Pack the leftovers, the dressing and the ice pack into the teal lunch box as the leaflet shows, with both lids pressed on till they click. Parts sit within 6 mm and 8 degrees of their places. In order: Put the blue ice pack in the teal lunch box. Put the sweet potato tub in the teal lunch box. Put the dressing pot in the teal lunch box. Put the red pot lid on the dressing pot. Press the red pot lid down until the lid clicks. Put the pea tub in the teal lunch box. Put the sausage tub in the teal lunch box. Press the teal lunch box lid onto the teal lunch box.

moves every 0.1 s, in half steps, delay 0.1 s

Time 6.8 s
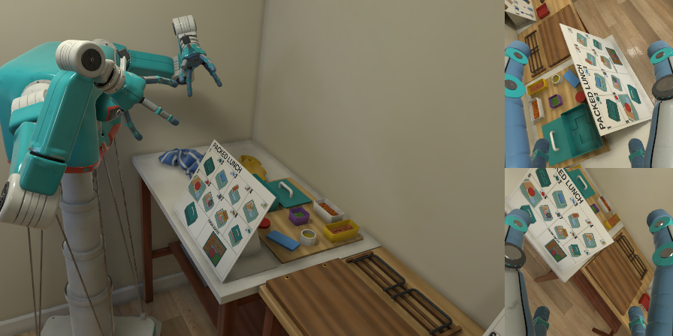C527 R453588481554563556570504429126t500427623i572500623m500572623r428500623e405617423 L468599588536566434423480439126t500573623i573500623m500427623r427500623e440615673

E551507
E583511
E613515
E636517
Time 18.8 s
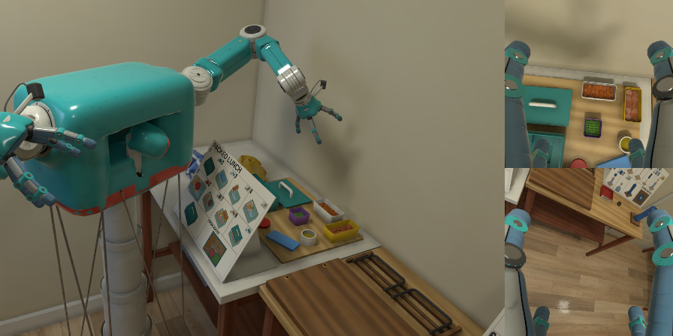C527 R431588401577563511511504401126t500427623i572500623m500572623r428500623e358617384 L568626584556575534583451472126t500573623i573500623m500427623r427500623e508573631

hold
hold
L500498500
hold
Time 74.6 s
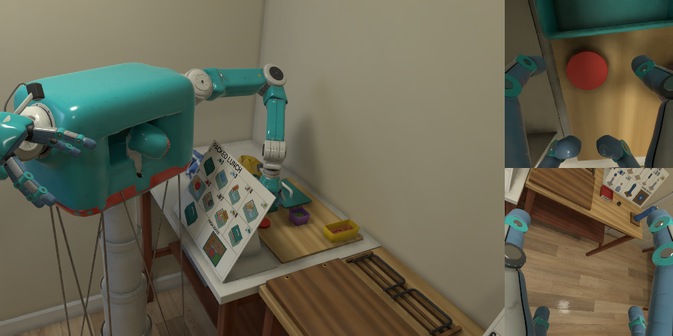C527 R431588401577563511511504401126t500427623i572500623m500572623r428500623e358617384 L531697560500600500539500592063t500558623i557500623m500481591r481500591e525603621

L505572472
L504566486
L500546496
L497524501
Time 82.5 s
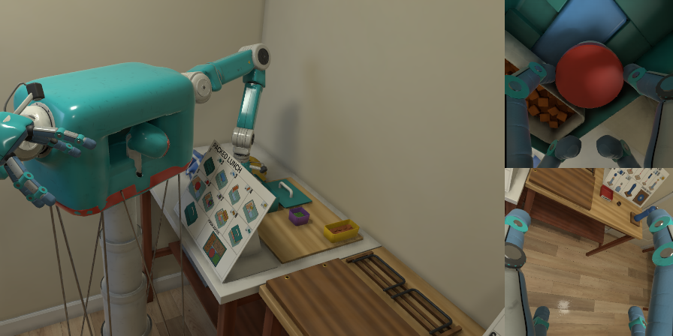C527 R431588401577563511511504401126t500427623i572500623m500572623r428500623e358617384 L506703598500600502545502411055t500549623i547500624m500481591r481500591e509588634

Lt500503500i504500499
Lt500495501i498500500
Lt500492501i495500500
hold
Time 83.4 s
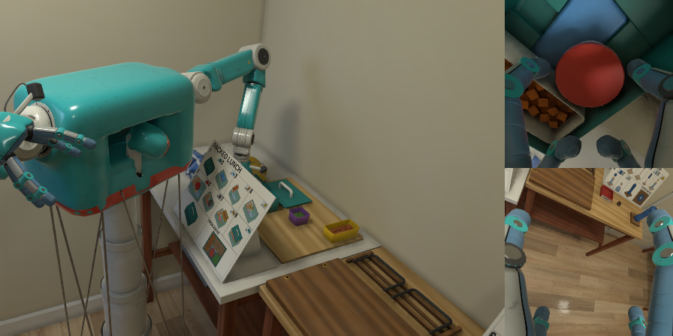C527 R431588401577563511511504401126t500427623i572500623m500572623r428500623e358617384 L506703598500600502545502411059t500553623i554500623m500481591r481500591e509588634

L500448500
L505440498
L523456492497500501500
L538484486496500500500
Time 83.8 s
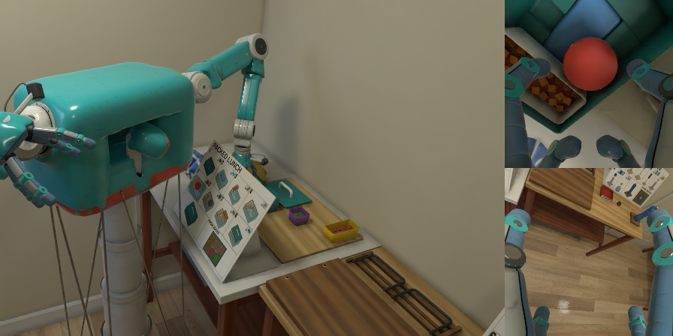C527 R431588401577563511511504401126t500427623i572500623m500572623r428500623e358617384 L507693597500600502545502411059t500553623i554500623m500481591r481500591e506578634

L532508490
L518518494
L507514499
hold
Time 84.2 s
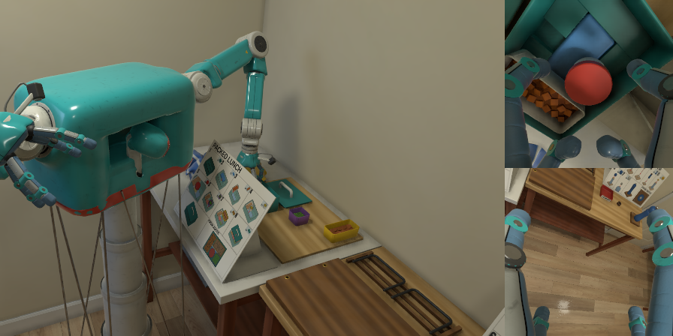C527 R432588401577563511511504401126t500427623i572500623m500572623r428500623e358617384 L513694595500600500545500411059t500553623i554500623m500481591r481500591e507579634

hold
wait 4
L497498501
hold
hold
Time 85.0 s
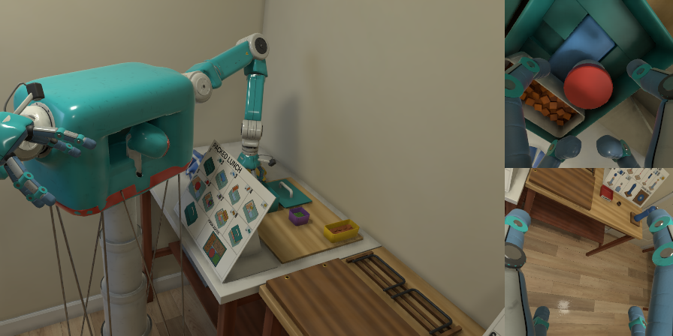C527 R431588401577563511511504401126t500427623i572500623m500572623r428500623e358617384 L513694595500600500545500411059t500553623i554500623m500481591r481500591e507580634

hold
Lt500479500i484500500m500506502r506500502
Lt500484503i490500502
Lt500485502i491500502m500506502r506500502
Lt500486501i492500502m500506502r506500502
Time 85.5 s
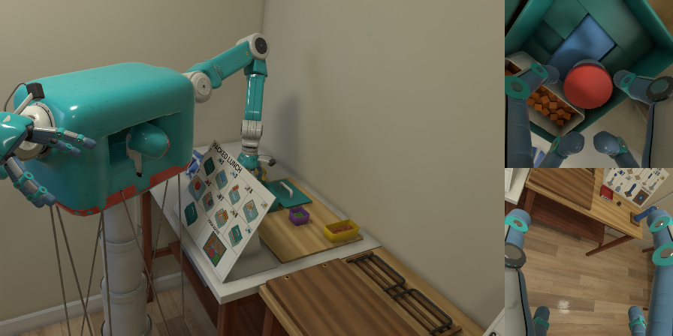C527 R431588401577563511511504401126t500427623i572500623m500572623r428500623e358617384 L513694595500600500545500411039t500538625i544500624m500485593r485500593e507580634

Lt500483499i490500501m500506501r506500501
Lt500483498i489500500m500506501r506500501
Lt500488498i489500499m500506501r506500501
Li489500499m500506501r506500501
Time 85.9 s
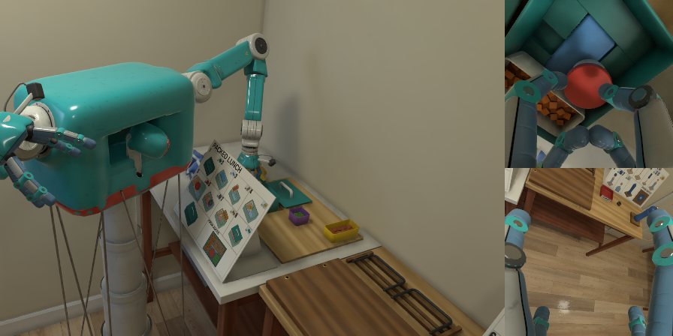C527 R431588401577563511511504401126t500427623i572500623m500572623r428500623e358617384 L513694595500600500545500411015t500519624i534500626m500491595r491500596e507580634

Li489500499m500506501r506500501
Li490500499m500506501r507500501
Li490500498m500507501r507500501
Li492500498m500507501r507500501
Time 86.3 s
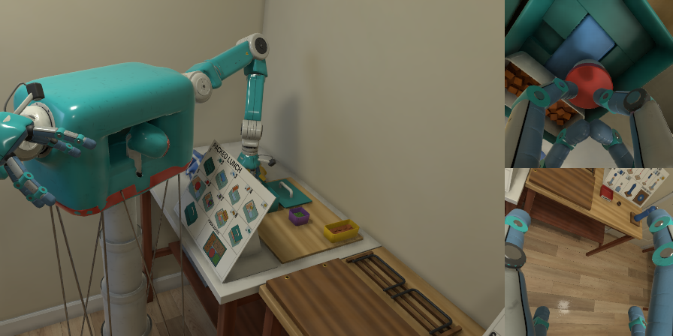C527 R431588401577563511511504401126t500427623i572500623m500572623r428500623e358617384 L513694595500600500545500411010t500515623i522500625m500492601r491500602e507580634

Lm500507500r507500501
Lm500506501r507500500
Lm500505501r506500501
Li499500500m500504502r505500501
Lm500502502r504500502
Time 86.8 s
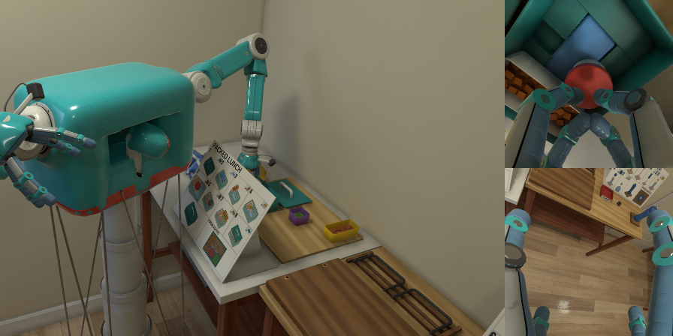C527 R431588401577563511511504401126t500427623i572500623m500572623r428500623e358617384 L513694595500600500545500411008t500515623i515500623m500494611r493500611e507580634

Lm500501503r502500502
Lm500500503r501500503
Lm500500503r500500503
Lm500499503r500500503
Lm500498503r499500503
Lm500498503r498500503
Lm500498503r497500503
L500500500m500498503r497500503
L502514501499500502500m500497503r497500503
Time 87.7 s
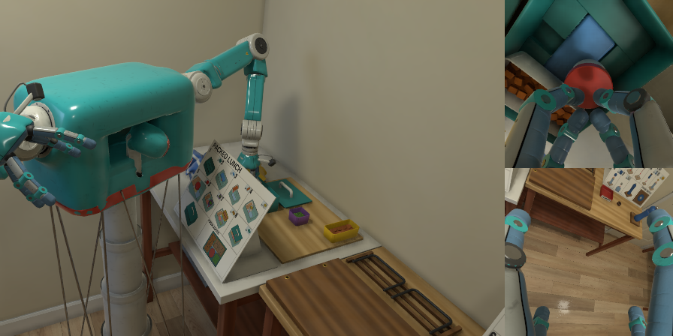C527 R431588401577563511511504401126t500427623i572500623m500572623r428500623e358617384 L513694595500600500545500411012t500515623i515500623m500490619r489500619e507580634

L501528503m500497503r497500503
L499526502m500497503r497500503
L500518500498498499500
L500510500
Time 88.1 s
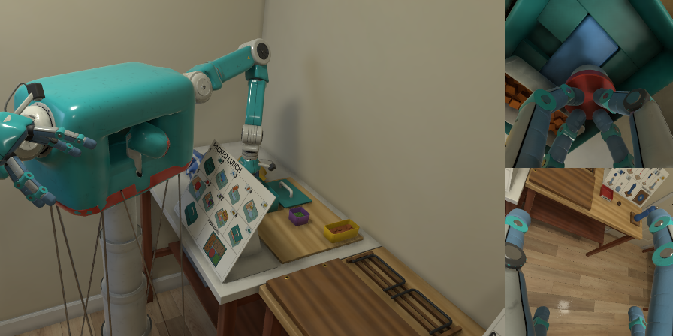C527 R432588401577563511511504401126t500427623i572500623m500572623r428500623e358617384 L513700595499600500546500411016t500515623i515500623m500486622r485500623e509584634

L500506500
hold
L499502502r501500500
hold
Li500500501
L499504502t500500501
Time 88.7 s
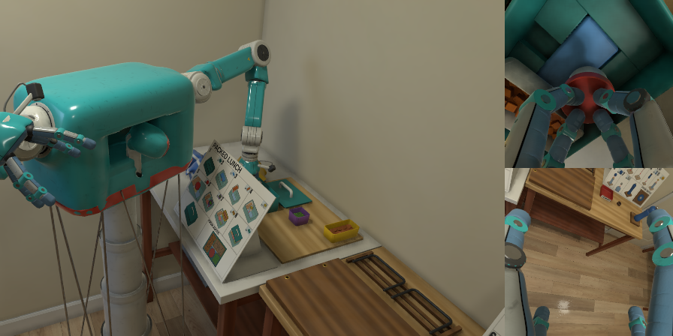C527 R431588401577563511511504401126t500427623i572500623m500572623r428500623e358617384 L513701595500600499546499411016t500515623i515500623m500485623r485500623e509585634

L499508502
L499512502
L499516502t500501500
L499518502i501500500r499500500
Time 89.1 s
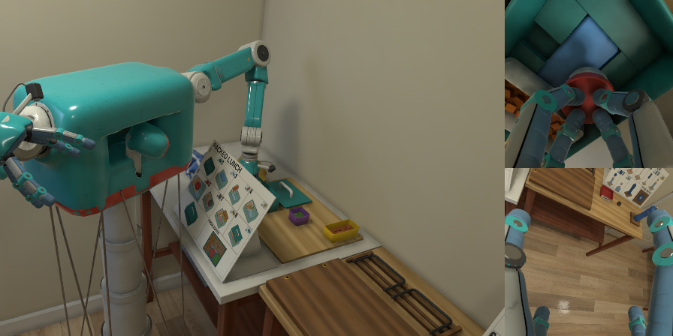C527 R431588400577563511511504401126t500427623i572500623m500572623r428500623e358617384 L513701595500600499546499411015t500514623i515500623m500485623r486500623e509586634

Lt500503500
Lm500499501r498500501
L499510502t500504501i502500501
L499502502t500504503m500498502r497500503
hold
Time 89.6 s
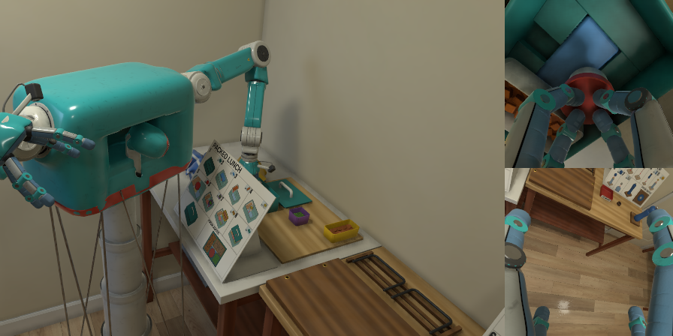C527 R431588400577563511511504401126t500427623i572500623m500572623r428500623e358617384 L513701595500600499546499411016t500515622i515500622m500485623r485500622e509586634

L499502502t500500501i500500501m500499501r499500501
Lt500499501
Lt500499500m500499500r498500500
L499500502i499500500m500498500r497500500
L499486502i499500500m500498499r498500500
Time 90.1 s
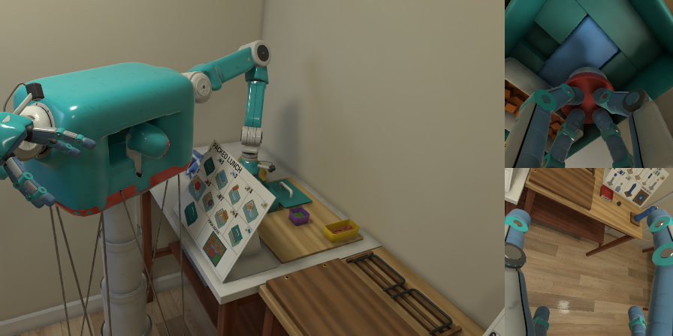C527 R431588401577563511511504401126t500427623i572500623m500572623r428500623e358617384 L513701595500600499546499411016t500514623i515500623m500485623r485500623e509585634

L502468501502502501500t500501499i499500499m500500499r500500499
L519460491500508500500t500501500m500501500r501500500
L540466482500516500500i501500500
L572482472500528500500
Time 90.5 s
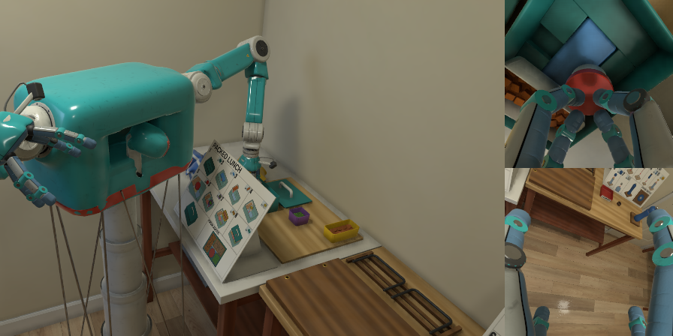C527 R431588401577563511511504401126t500427623i572500623m500572623r428500623e358617384 L515696594500600499544500410017t500515623i514500623m500484623r484500623e508581634

L596496462499536502500
L606500458499540502500
L606500458499542502500
L605502457500542500500
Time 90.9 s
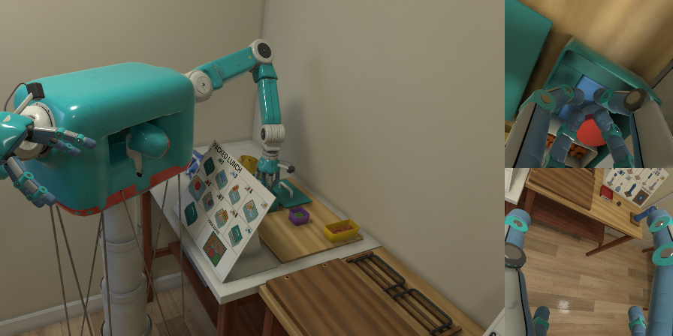C527 R431588401577563511511504401126t500427623i572500623m500572623r428500623e358617384 L534694587500600500521500402017t500515623i515500623m500485623r485500623e513586631

L605502455500542500500
L607502456500542500500e547548455
L604502459500542500500
L584500466498534499500
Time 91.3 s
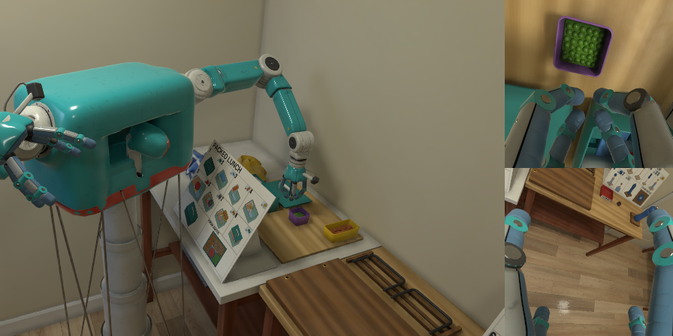C527 R431588401577563511511504401126t500427623i572500623m500572623r428500623e358617384 L560695576499600500486500401017t500515623i515500623m500485623r485500623e525600621

L558498476498524499500
L529498488501512498500
L510498498501504498500
hold
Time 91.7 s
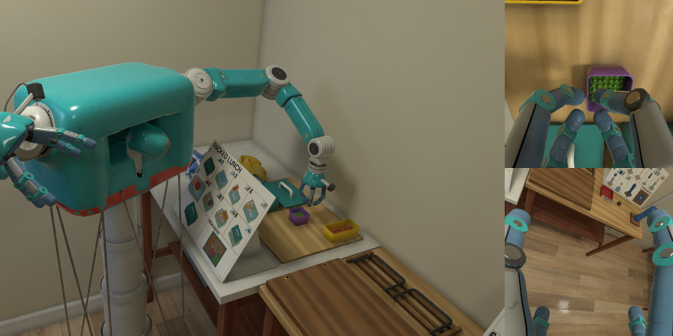C527 R431588401577563511511504401126t500427623i572500623m500572623r428500623e358617384 L570695571499600500472500404017t500515623i515500623m500485623r485500623e528604617

hold
L489518515501502498500
L483538530501504498500
L485548526
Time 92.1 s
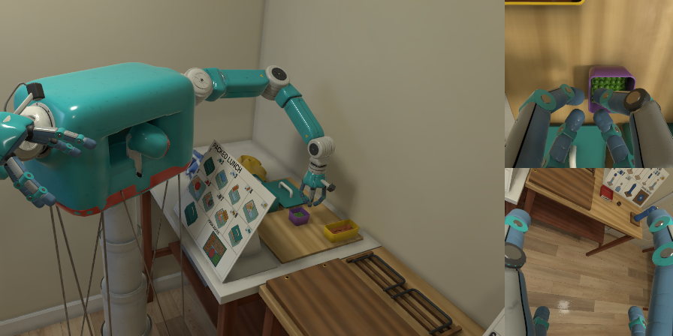C527 R431588401577563511511504401126t500427623i572500623m500572623r428500623e358617384 L570696573500600500471500404017t500515623i515500623m500485623r485500623e528604617

L492548514
L497538503
L500522500
hold
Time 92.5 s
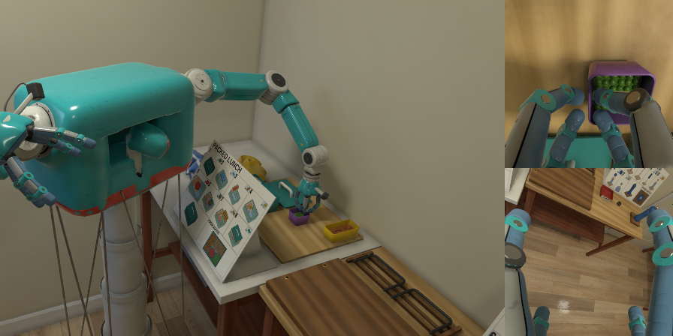C527 R432588401577563511511504401126t500427623i572500623m500572623r428500623e358617384 L568707576500600500470500405017t500515623i515500623m500485623r485500623e527609617

hold
L497500501
hold
Lr501500500
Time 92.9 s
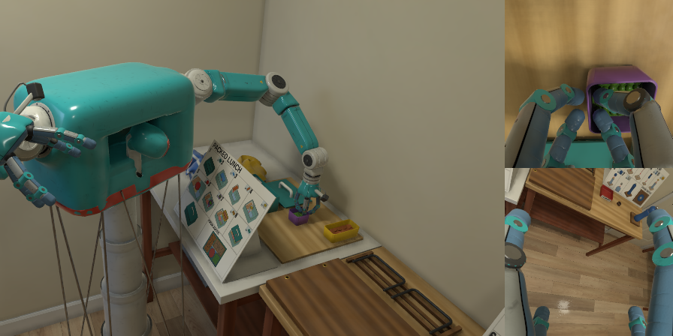C527 R431588401577563511511504401126t500427623i572500623m500572623r428500623e358617384 L568708576500600500470500405017t500515623i515500623m500485623r485500623e527610617

hold
Lt500484495i489500496m500511496r507500500
Lr512500495
Lt500486495i489500496m500511495r512500494
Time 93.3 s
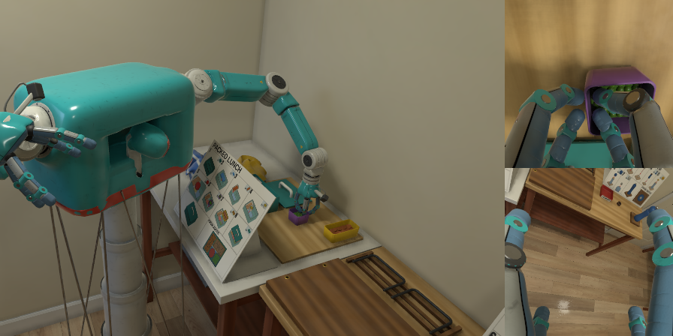C527 R431588401577563511511504401126t500427623i572500623m500572623r428500623e358617384 L568708576500600500470500405012t500512623i514500623m500487623r486500623e527610617

Lt500485492i488500494m500511494r514500492
Lt500482490m500512493r513500492
Lt500482489r513500492
hold
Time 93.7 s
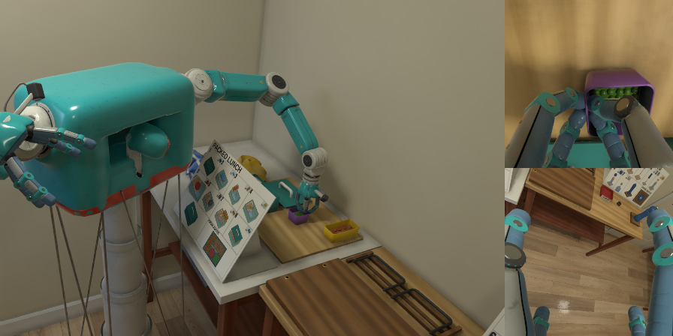C527 R431588401577563511511504401126t500427623i572500623m500572623r428500623e358617384 L568708576500600500470500405001t500505622i510500622m500490622r492500621e527610617

Lt500483489r511500494
Li488500493r510500494
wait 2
L500480500
L499460502
L492438503
L477422503500502500500
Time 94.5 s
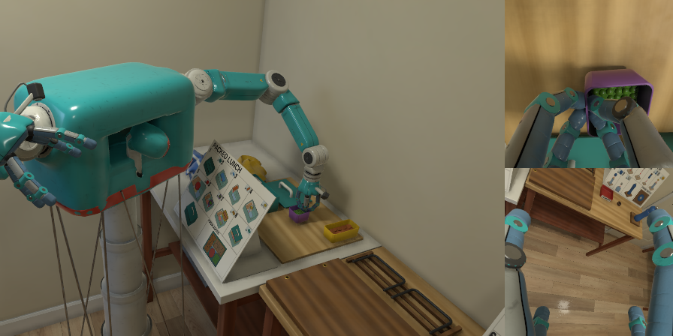C527 R432588401577563511511504401126t500427623i572500623m500572623r428500623e358617384 L568704576500600500470500405001t500505623i510500622m500490622r492500622e527607618

L446418510
L415430517499502502500
L398456522
L391478522498502504500
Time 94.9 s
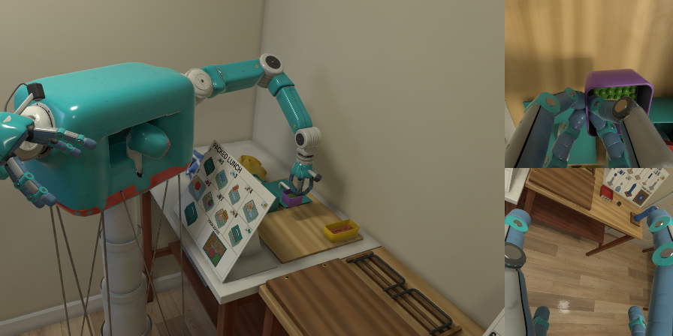C527 R432588401577563511511504401126t500427623i572500623m500572623r428500623e358617384 L557688578500600500468500405001t500505623i510500622m500490622r492500622e520593626

L391492522500504504500
L396500520
L416510515
L441516512
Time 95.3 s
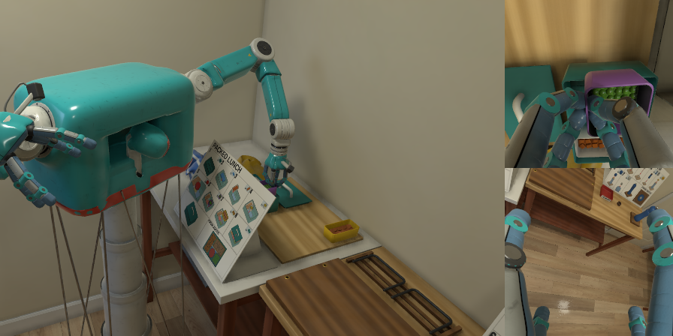C527 R431588401577563511511504401126t500427623i572500623m500572623r428500623e358617384 L534686583499600500466500406001t500505623i510500622m500490622r492500622e512583631

L469512507499502502500
hold
hold
hold
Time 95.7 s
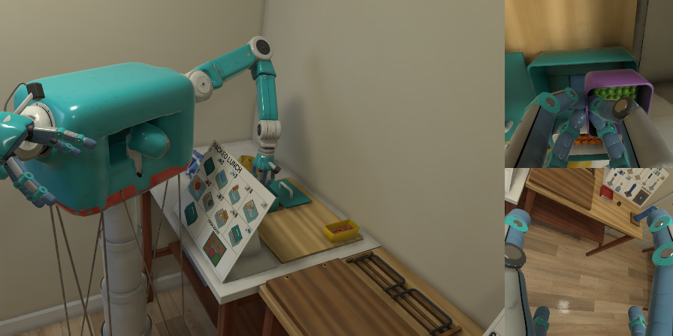C527 R431588401577563511511504401126t500427623i572500623m500572623r428500623e358617384 L526689584498600500466499406001t500505623i510500622m500490622r492500622e511583632

L501506503497500501500
L502518505497498503500
L501530503
L500538500497500501500
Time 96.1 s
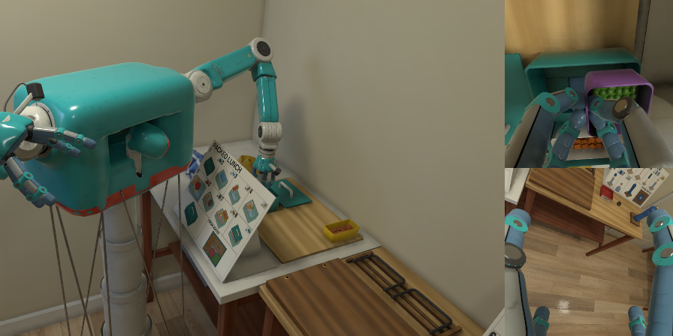C527 R431588401577563511511504401126t500427623i572500623m500572623r428500623e358617384 L526692585497600498466497406001t500505623i510500622m500490622r492500622e511584632

L500544500
L500544500
L500536500
L500524500
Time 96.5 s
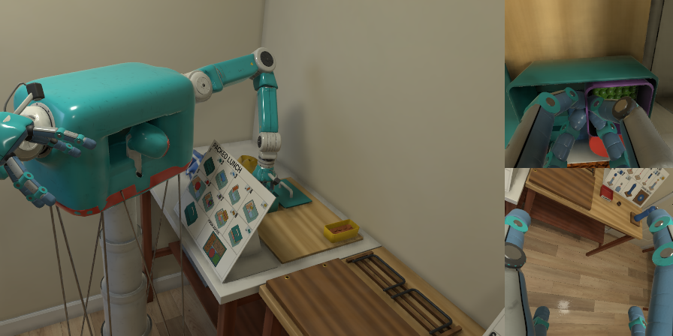C527 R431588401577563511511504401126t500427623i572500623m500572623r428500623e358617384 L527702584496600497466496406001t500505623i510500622m500490622r492500622e514592631

L500510500
hold
L500498500
hold
Lt500495496i504500500m500497499r495500502
